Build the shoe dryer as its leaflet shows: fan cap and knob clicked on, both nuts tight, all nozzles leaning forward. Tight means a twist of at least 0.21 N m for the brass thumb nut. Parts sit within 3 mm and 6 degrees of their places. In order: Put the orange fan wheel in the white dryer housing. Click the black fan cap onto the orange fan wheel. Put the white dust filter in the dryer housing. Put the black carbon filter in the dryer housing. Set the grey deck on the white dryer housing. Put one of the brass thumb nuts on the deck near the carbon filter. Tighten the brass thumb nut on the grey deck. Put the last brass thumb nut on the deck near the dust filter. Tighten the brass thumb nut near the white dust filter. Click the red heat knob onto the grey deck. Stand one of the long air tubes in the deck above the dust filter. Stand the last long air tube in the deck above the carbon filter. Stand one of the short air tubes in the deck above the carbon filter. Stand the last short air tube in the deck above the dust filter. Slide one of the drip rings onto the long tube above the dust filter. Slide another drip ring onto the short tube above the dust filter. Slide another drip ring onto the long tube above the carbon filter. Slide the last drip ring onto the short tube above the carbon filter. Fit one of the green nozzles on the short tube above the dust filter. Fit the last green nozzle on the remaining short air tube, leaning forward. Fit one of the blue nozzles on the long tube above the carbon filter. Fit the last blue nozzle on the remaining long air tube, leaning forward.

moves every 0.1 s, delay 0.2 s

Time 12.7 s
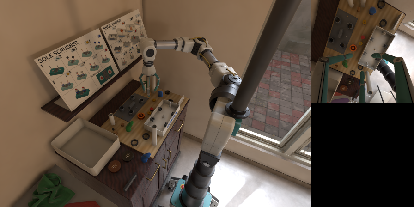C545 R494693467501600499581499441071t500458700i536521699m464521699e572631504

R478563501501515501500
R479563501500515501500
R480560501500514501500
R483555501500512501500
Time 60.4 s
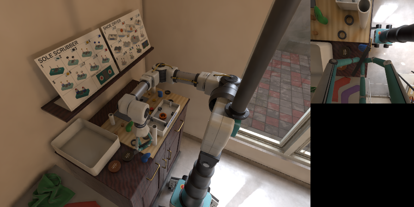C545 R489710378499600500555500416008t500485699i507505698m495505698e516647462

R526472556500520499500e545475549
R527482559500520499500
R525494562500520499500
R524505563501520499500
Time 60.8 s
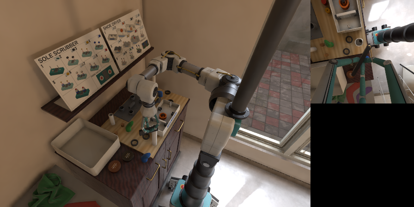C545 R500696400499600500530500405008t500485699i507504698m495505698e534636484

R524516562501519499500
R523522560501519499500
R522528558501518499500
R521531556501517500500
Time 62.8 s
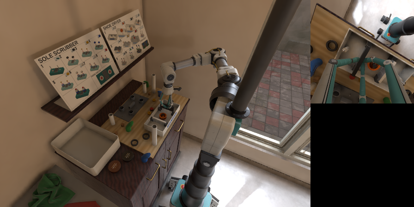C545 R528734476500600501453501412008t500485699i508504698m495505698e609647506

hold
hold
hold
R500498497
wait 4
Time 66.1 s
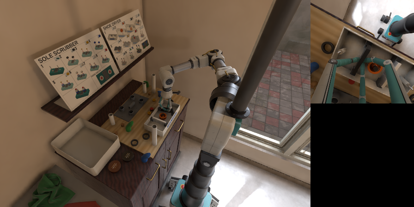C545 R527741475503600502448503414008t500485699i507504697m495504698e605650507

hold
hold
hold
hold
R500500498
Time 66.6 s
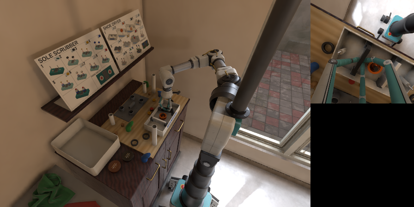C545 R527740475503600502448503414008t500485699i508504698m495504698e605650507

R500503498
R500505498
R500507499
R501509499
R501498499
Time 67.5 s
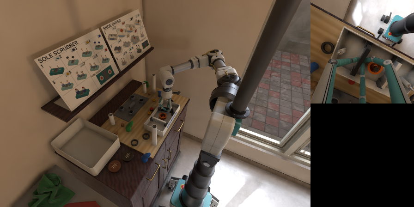C545 R527741475503600502448503414008t500484699i508504698m496504697e605650506

hold
R500495498t500515495i499492498m501490498
R500491498
R500487498
R501487499
R501488499
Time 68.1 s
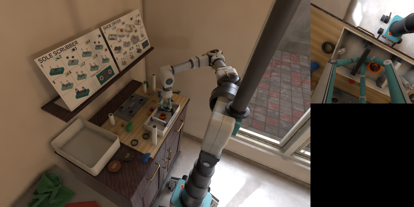C545 R527740475502600502448503414008t500484699i508504698m495504697e606650507

R501490498
R500493498
hold
hold
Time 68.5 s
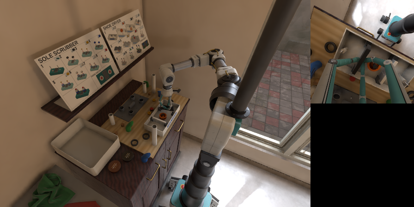C545 R527735475502600502448503414008t500484699i508504698m495504697e606649507

hold
R501499499501500501500
R501499499503500504500
R502499498504499508500
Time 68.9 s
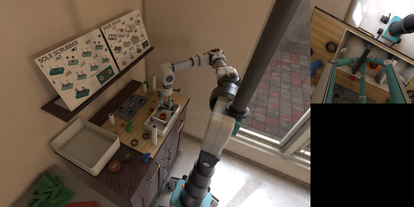C545 R527735475502600502448503414008t500484699i508504698m495504697e606649507

R503498498506499512500
R504498498507498513500
R503498498507498513500
R502499497505499511500
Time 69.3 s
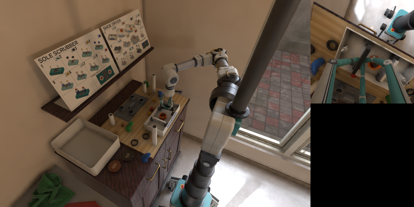C545 R527735476490599509449503414008t500484699i508504698m495504697e613647506

R501499498504499508500
R501500498503500505500
R501502498
R501503499
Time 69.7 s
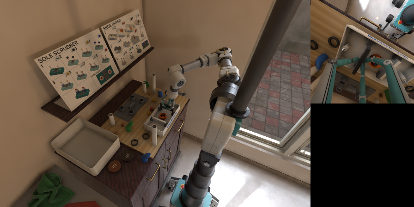C545 R527735476479597514450502413008t500484699i508504698m495504697e618646505

R500503499
R500503499
R501503498
R502502497
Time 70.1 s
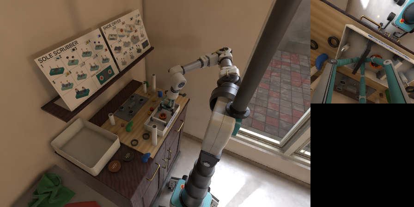C545 R527736476478596515450502414008t500484699i508504698m495504697e619646505

R503501497
R503500497500500499500
R501501498499500497500
R499501498498500496500m500490499
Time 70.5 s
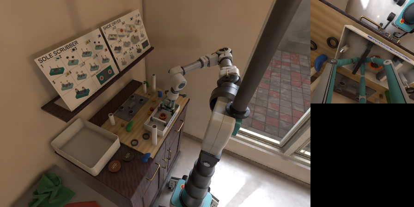C545 R528737476478596515450502414008t500484699i508504698m495504697e619646505

R498500499497500495500
R498500499
R499502500499500498500
R499504499
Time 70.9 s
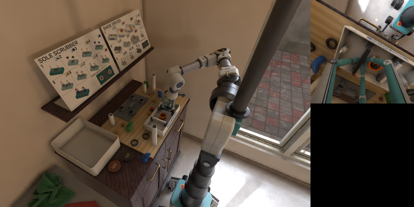C545 R527738475483598512450502414008t500484699i508504698m495504698e616647505

R500505499
R500505499
R500505499
R500506499
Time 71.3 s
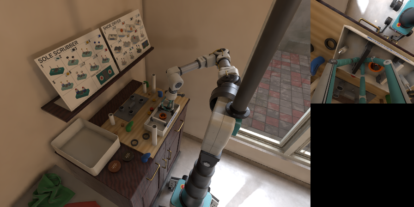C545 R527740476484598512450502413008t500485699i508504698m495504698e616648505

R501506499
R501506498
R501499499
R501498499
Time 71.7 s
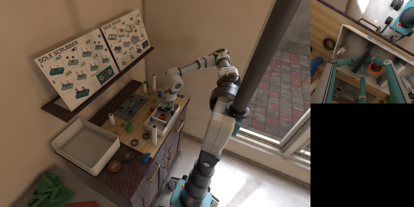C545 R527742476484598512450502413007t500485699i508504697m495504698e615648505

hold
hold
Rm501490497
hold
hold
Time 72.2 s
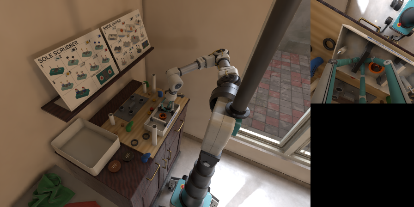C545 R527742476484598512450502413008t500485699i508504697m495505698e615648505

R501501498
R501503498
R501505498
R501506499
R501506499
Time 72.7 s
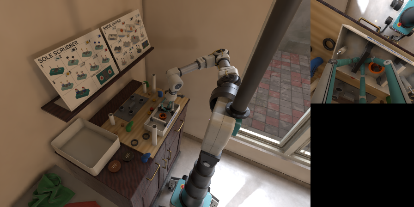C545 R527742476484598512450502413007t500485699i507504697m495505697e615649505

R501498499
hold
hold
hold
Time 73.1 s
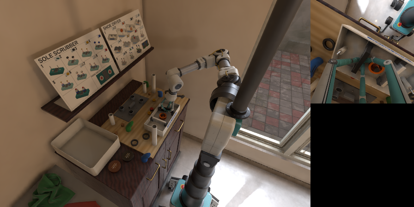C545 R527742476484598512450502413008t500485699i507504697m495505697e615649505

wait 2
R501494498
R501489498
R500485499
R500485499
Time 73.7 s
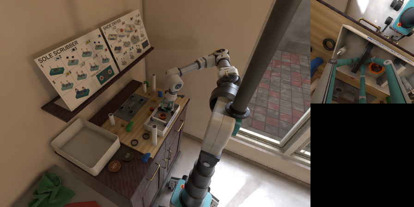C545 R527742476484598512450502413008t500485699i508505697m495505697e615649505

R500486498
R500487498
R500491498
hold
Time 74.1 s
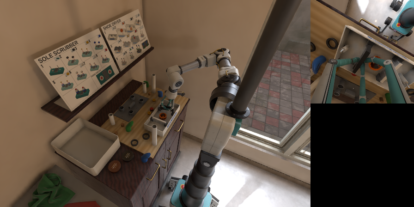C545 R527737476484598512450502413008t500485699i508504697m495505697e616647505

hold
hold
R501498498501500501500
R501498498502499502500
R501499498503499504500
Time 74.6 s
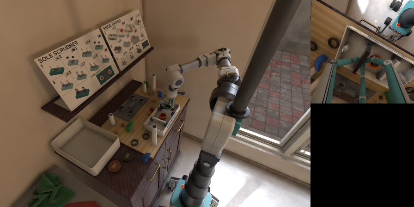C545 R527735476484598512450502413008t500485699i508504697m495505697e617647505

R501499498504499506500
R501499497504500506500
R500498497504500505500
R500499498
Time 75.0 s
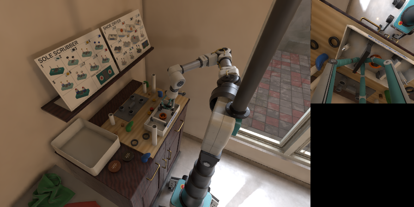C545 R527735476480597515451503413008t500485699i508504697m495505697e618646505

R500502499
R501503499
R501504498
R501503498
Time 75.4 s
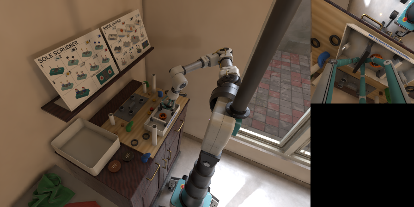C545 R527735476475595518451503413008t500485699i508504697m495505697e620646505

R501503498
hold
R502501497
R502500497500500499500
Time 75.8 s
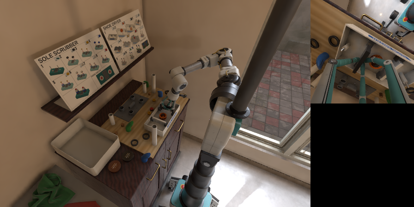C545 R527737476475595518451504413008t500485699i508504697m495505697e620646505

R501501497499500498500
R500501499498500496500
R499500500498500495500
R498500499498500496500
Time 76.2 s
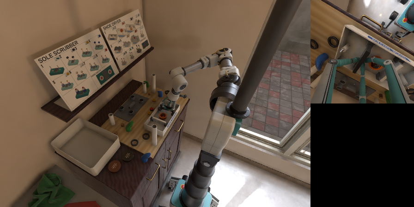C545 R527737475476596517451504413008t500485699i508504697m495505697e619647505

R498502499
R499504499
R500505499
R500505498
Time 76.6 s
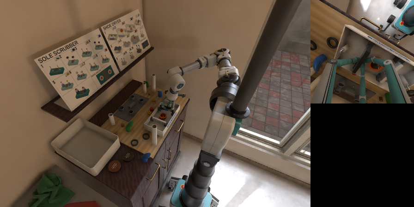C545 R527739476481597515451504413008t500485699i508504697m495505697e617648505

R500505498
R500505498
R501506499
R501505499
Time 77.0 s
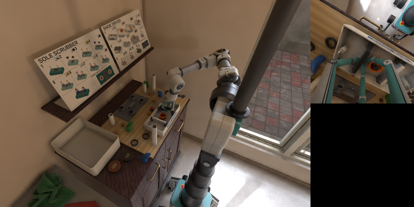C545 R527741475481597515451504413008t500485699i508504697m495505697e616649505

R501505499
R500499499
hold
hold
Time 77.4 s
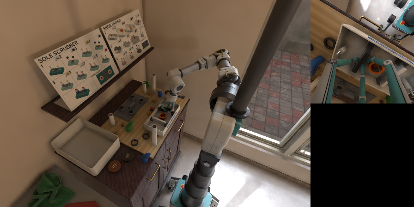C545 R527742476481597515451504413007t500485699i507504697m495505697e616649505

R501499498
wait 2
Ri499494499m503493498
Rt500507498i500496499m501495499
R500500498t500499500i500499500m499500500
Ri501500500m499500500
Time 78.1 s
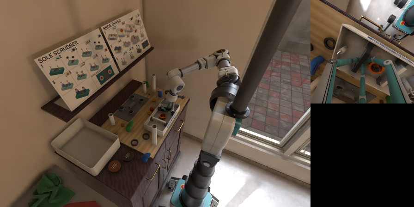C545 R527742476481597515451504413008t500485699i507505697m495505697e616649505

Rt500499500i502501500m498500500
R501500499t500499500i503501500m497501500
Rt500497500i504501500m496501500
Rt500495500i507503501m490504501
Ri507503502m491504502
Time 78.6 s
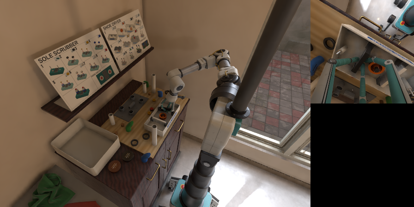C545 R527743476481597515451504413015t500481699i510506697m492507697e616649505

Rt500500501i505503502
Rt500500501i504502501m496502501
Rt500498500i504503500m496502500
hold
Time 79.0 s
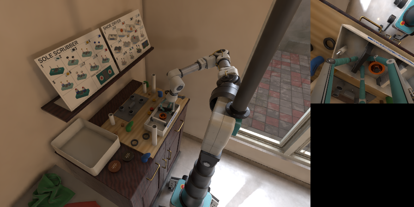C545 R527743476481597515451504413028t500478700i517510699m483510699e616649505

Ri502501500m498501500
hold
R500498499499500498500
R499498499498500496500
R498497500495499493500
